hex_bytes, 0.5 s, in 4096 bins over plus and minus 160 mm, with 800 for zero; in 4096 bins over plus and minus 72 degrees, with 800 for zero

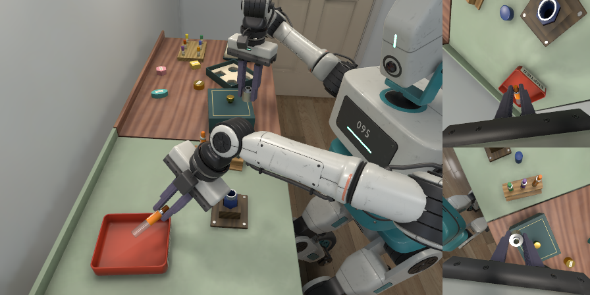R 93 506 798, 0 100 0, -85 0 53, 32. L -110 556 407, -53 84 4, 66 44 -60, 16. Base. Camera 654, 2 67 74, 100 -3 0

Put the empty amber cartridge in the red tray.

800800800800800800D1362F7A5A786B878AB76E93800800800
